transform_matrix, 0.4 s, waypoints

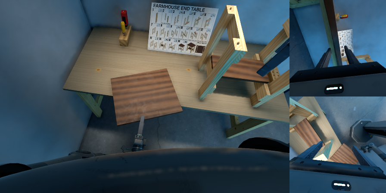R 403 -470 527, 0 0 -100, -60 80 0, 128. L 418 -25 8, 97 -25 0, 0 0 100, 56. Base. Head -6 62. Camera 117 -10 891, 47 -5 -88, -10 -100 0
right matrix: -0.799 -0.602 0.001 0.403 -0.602 0.799 0.005 -0.470 -0.003 0.003 -1.000 0.527; gripper: 0.128
left matrix: 0.251 -0.004 0.968 0.418 0.968 -0.002 -0.251 -0.025 0.003 1.000 0.004 0.008; gripper: 0.056
base: 0.000 0.000 0.000
head: -0.100 1.079

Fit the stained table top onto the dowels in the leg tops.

right matrix: -0.799 -0.602 0.001 0.403 -0.602 0.799 0.005 -0.470 -0.004 0.003 -1.000 0.527
left matrix: 0.251 -0.001 0.968 0.505 0.968 -0.003 -0.251 -0.047 0.003 1.000 0.000 0.009
